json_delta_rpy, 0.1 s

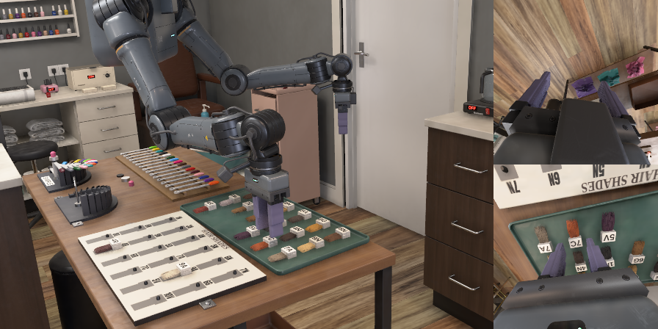R 442 -610 45, 0 0 -100, -63 77 0, 41. L 614 183 56, 0 0 -100, 0 -100 0, 94. Base. Camera 573 -1651 511, -15 94 -30, 99 14 -7

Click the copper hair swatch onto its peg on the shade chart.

{"right": {"position": {"x": 0.2, "y": 0.4, "z": -0.3}}}
